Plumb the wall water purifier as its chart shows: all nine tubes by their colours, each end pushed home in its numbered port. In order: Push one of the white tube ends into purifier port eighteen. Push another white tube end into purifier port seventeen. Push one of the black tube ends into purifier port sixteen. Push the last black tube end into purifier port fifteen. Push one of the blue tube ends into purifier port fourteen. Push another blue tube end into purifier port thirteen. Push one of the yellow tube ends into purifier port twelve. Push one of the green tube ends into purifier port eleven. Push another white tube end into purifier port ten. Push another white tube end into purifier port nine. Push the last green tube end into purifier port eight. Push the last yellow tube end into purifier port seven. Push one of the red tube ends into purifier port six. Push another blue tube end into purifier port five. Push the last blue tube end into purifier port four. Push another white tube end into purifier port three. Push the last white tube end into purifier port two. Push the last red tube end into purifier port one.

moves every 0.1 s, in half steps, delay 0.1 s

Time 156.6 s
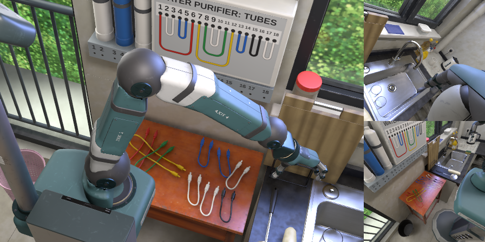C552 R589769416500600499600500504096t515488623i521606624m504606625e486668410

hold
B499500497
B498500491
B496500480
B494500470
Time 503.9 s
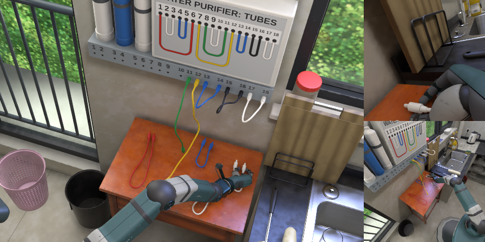C552 R582911513514554583598502483006t516533624i515564625m506544571e496825432

R502492504483494502500m500500502
R502500501489496502500m500500501
R502506501493498502500
R502508501t500499500
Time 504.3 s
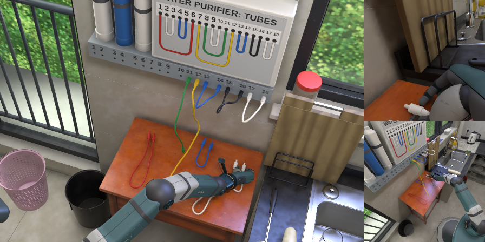C552 R583910513510562578599502486011t515529624i515566625m506543574e496824432

R500506500
hold
hold
Ri499500500
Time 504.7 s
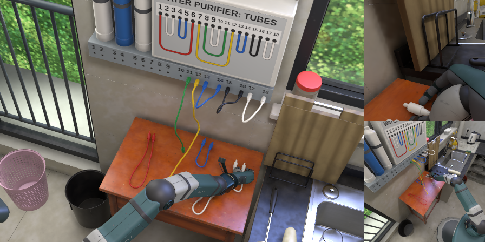C552 R583911513509563577599502486012t515528624i516566625m506543574e496824432

Rt500505500i499496500
hold
Ri500496500
Rt500504500i501495500
Rt500504500i501495500
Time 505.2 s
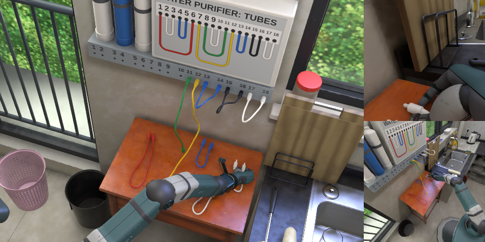C552 R583911513509563577599502486006t515532624i515564625m506543574e496824432

Ri500494500
Rt500501499i500497499
Rt500505498i500494497m500500499
Rt500509497i501490496m500500497
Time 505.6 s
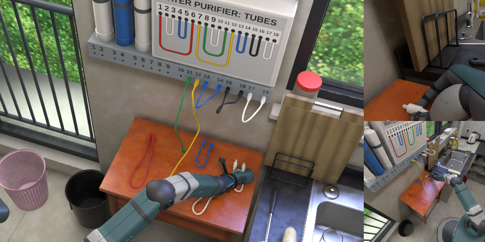C552 R583911513509563577599502486003t515534625i516561626m506543574e496824432

Rt501510497
Rm500500497
Rm500500497
Rm500500497
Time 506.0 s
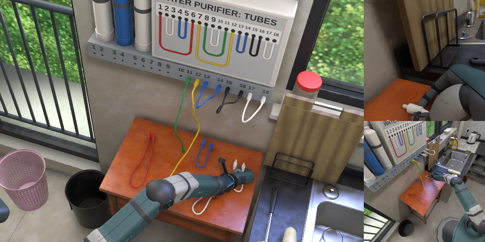C552 R583911513509563577599502486002t516534624i516559625m506543571e496824432

R498504503506502499500m500500497
R496506505511504498500
R494508508518506496500m500500497
R493510510522506497500
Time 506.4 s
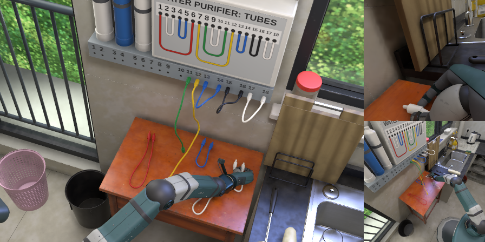C552 R583911513511559580599502485002t516535624i516559625m506544567e496825432

R492510511522506497500t500509497m500500497
R492510511521504499500
R493508510517504498500
R495508506511502498500t500506498i501494498m500501499
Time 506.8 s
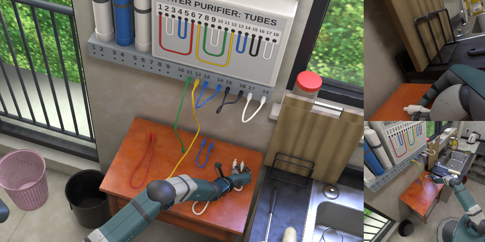C552 R581912516516546588598502481002t516535624i516560625m507544564e496828434

R496506505506500499500t500502500i500498500m500500501
R498506503503500500500t500499500i500501500m500500501
Rt500497500i500503500
Rt500496500i500504500
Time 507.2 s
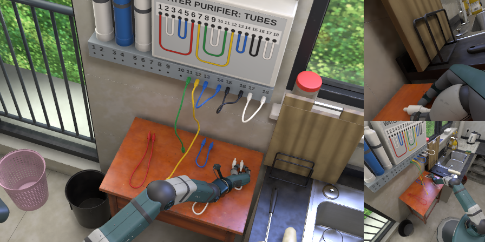C552 R581912516517542589598502481004t516534624i516561625m507544565e496829434

hold
hold
Ri499503500
Rt499498500i499504500
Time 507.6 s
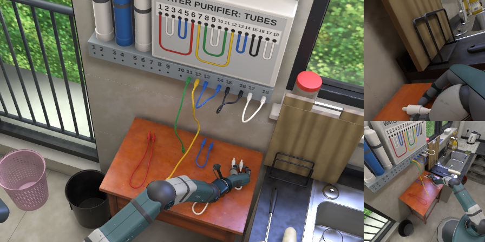C552 R581912516516542589598502481007t516531624i516562625m507544565e496830434

hold
Ri499504501
hold
Rm500499500
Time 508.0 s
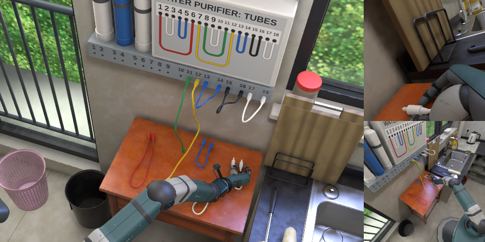C552 R581912516516542589598502481009t516530624i516563625m507544565e496830434

Ri498504501
hold
Rt499500500
Rt500501500m500501500
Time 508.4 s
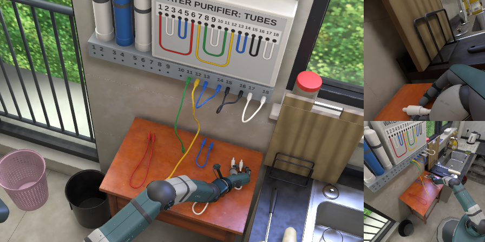C552 R581912516517542589598501481009t515529624i515564625m507543565e496830434

hold
hold
R499500504i499505501
R498496509
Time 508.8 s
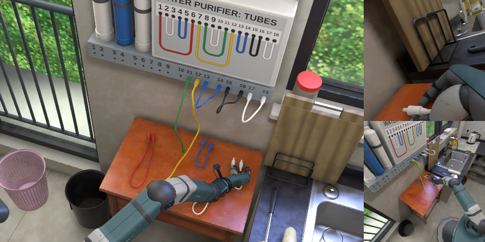C552 R581912517516542589598502481009t515530624i515564625m507544565e496830434

R498500509
R499506504
R500508500500500500500t500499500i500498499m500500501
Ri500497499
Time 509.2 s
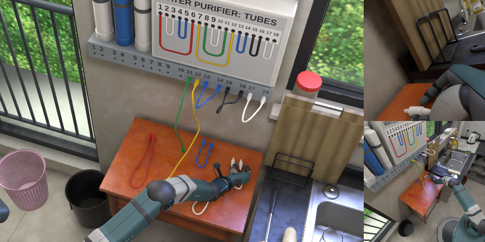C552 R581912517516542589598502482011t515530624i515568626m507544565e496830435

Ri500497499
Ri500496500
hold
Rt500503501i500495500m499500509
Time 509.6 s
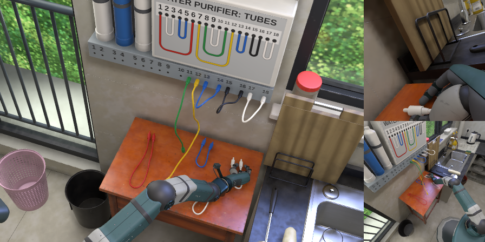C552 R581912517516542589598501482010t515530624i515566625m507544566e496830435

Ri500495500
Ri500494500
Rt499505500i500494500
Rt500505500i500499500
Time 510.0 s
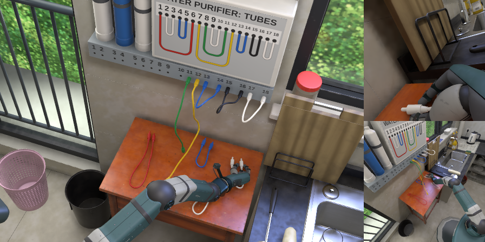C552 R581912517516542589598501482005t516533625i516562626m506544573e496830435

Rt500506500
Rt500504498i501492498
Rt500510496i501486496m500500498
Rt501515494i503480493m500500497
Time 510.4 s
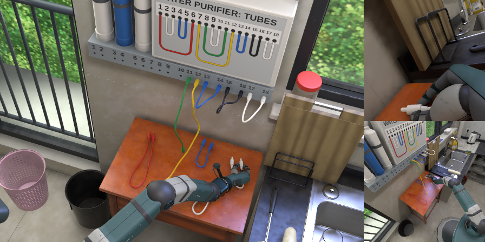C552 R581912517516542589598501482002t516535624i516561626m506544573e496830435

Rt501516494i503481493m501500497
Rm501500497
Rm500500497
Rm500500497
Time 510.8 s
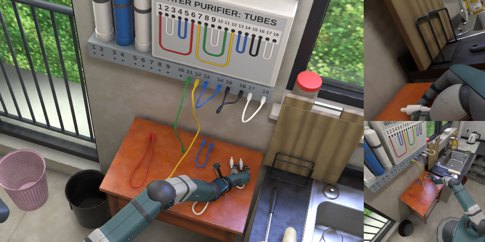C552 R581912517516542589598502482001t516536624i516560626m507544570e496830435

R499496502m500500497
R499490502500500503500
R499480502t501514496i502484495m500500497
R500476500t500509498i501489497m500500497
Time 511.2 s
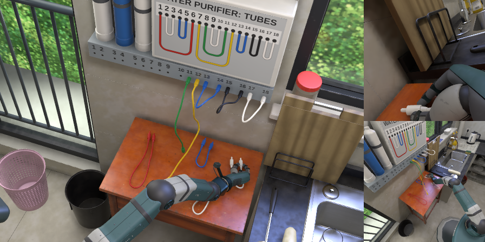C552 R581911518516542589598503481002t516535624i516559626m507544567e496829435

R500476500t500508498i501491497m500500497
R500480500i501491497m500501498
R500486500
R500494500
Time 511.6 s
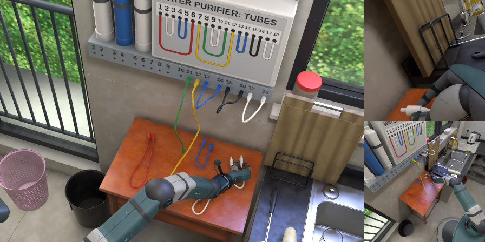C552 R581906518516542589598503481003t516534625i516559626m507545564e495826434

hold
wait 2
R498498499503500500500t500510497i501489497
R498496496t501512496i502488496
R494492491501500498500i502487496
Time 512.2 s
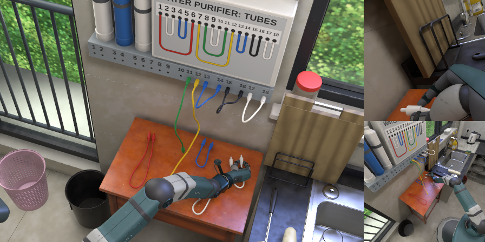C552 R581906518516542590598503481003t516534625i516559626m507545563e495825434

R492486484500500497500m500500499
R485480476499500494500
R480472470496498492500
R473462459497498488500
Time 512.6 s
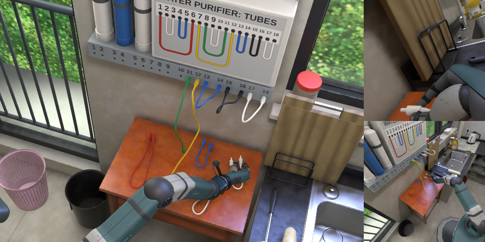C552 R578903514517541590598500481003t516534625i516559626m507545563e493819431

R466452452495498484500t501515496i503485495
R457444445495496481500t501517494i503483493
R446434442493496477500t501519493i503481492
R436428442490494470500t501522492i503479491
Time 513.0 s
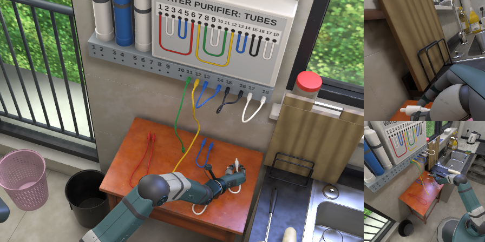C552 R572894505520542588598489483003t516534625i516558626m507545563e490810427

R427424444489492464500t502524491i504477490
R417424454487490458500t502525490i504476489
R409424464485490454500
R401426478486488449500i502476489
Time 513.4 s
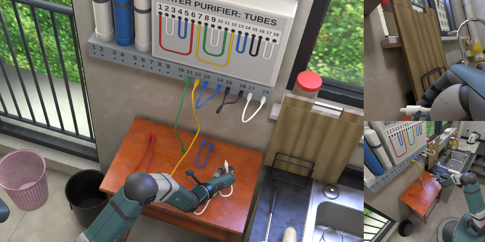C552 R558879493527544586593465489002t515535625i518558626m507545563e481795420

R396428491485486446500
R389432504485486441500t507524490
R386436514486486436500
R382438523488486433500
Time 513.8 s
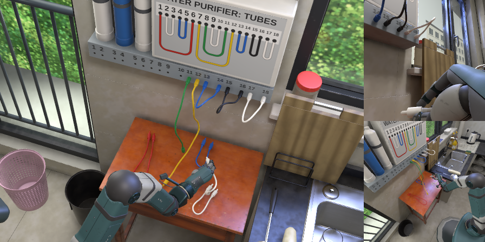C552 R538864490536542583574432502002t512534624i516558625m507545562e470786415

R382438533491488433500
R385438539495490431500
R392438543499494432500
R404436550501498433500
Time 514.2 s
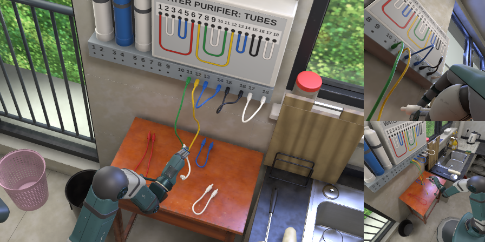C552 R516851495548529583535407513002t517534624i516558625m507545562e461782417

R416432557504504435500
R436430562509508439500
R452428567511514443500
R474428571510518450500
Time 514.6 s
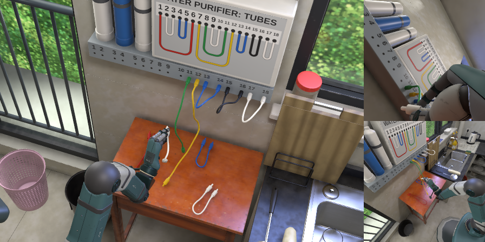C552 R501836505558504581491401512002t517534624i516558625m507545562e456783421

R490428573513520457500
R507432573512520464500t501525490
R518438572510520470500
R524446564507518478500
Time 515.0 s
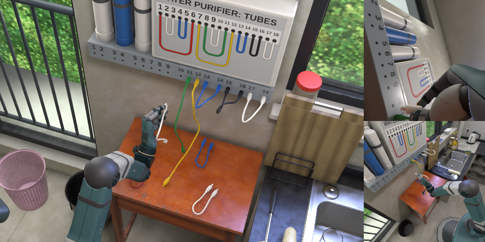C552 R499821519566479572461408508002t517534624i516558625m507545562e455786427

R527454553505514484500
R526464545504510488500
R523474535503508492500
R518484526
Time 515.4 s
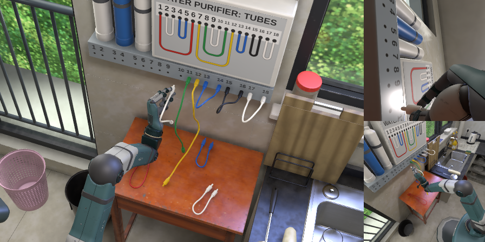C552 R506810531570466562450414509002t517534624i516558625m507545562e458791433

R512488517501502498500t500521492i504479492
R507494510t499515495i502486495
R505496506t499512496i502488496
hold
